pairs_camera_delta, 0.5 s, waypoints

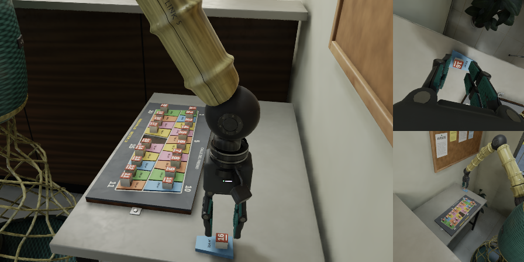R 51 172 649, -2 87 49, -100 -6 5, 40. Base. Camera 541, 1 -87 -49

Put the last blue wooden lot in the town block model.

position x=-1 y=+38 z=+22 rotation rx=+0.0 ry=+0.4 rz=+0.3
